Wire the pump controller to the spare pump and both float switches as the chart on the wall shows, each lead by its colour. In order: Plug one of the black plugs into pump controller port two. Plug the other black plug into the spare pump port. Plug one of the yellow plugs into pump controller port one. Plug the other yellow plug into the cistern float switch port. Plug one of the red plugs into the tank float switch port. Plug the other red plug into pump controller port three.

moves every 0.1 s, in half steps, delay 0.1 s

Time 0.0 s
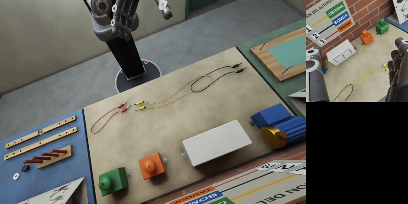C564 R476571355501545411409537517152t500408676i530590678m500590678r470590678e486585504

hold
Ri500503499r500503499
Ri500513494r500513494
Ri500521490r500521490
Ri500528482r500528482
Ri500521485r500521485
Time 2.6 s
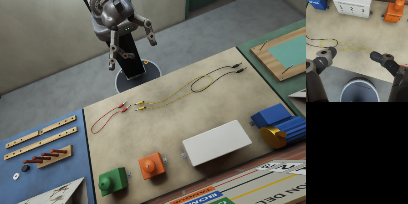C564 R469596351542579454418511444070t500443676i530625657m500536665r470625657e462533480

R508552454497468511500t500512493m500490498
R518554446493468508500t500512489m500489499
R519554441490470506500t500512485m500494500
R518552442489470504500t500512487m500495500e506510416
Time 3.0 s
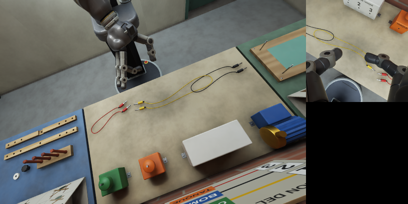C564 R473609338547580463437502422041t500459667i530625657m500523660r470625657e454524457

R518552442489470504500t500510492e531532416
R520556438489472504500t500507496e529538413
R519560436488470502500t500506499e511532409
R516558438488470500500t500505500e499530409
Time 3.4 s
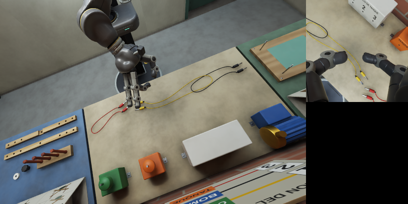C564 R477620327552579468455494411029t500469657i530625657m500521660r470625657e458530442

R515550446490474499500
R513540458491482500500t500504499i500499501m500495497r500499501
R510526474493488499500t500505500i500499500m500500499r500499500
R503514489t500503499i500499501m500495498r500499501
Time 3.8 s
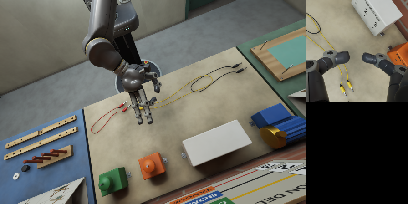C564 R481629316558577473472488405023t500473657i530625657m500519659r470625657e458536425

R498506497t500500501m500502501
Rt500501500i500504496m500502501r500504496
R500500500i500503497r500503497
hold
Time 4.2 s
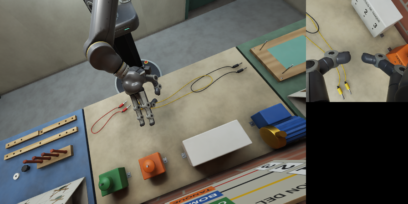C564 R481630315558577473473487405021t500475658i530623658m500520659r470623658e458538423

Rt500501500i500503497r500503497e477486497
Re457472492
Re454470492
Re456474491
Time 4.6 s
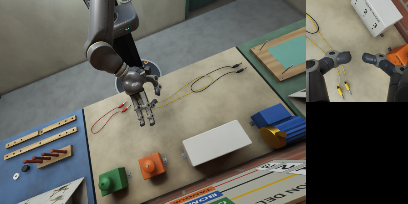C564 R481630315558577473473487405021t500476658i530622659m500521660r470622659e453535422

Re456478491
Re458480491
Re458482491
Re460484490
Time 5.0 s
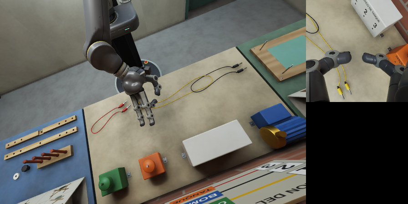C564 R481630315558577473473487405021t500476658i530622659m500521660r470622659e444529420

Re462486489
Re465488490
hold
hold
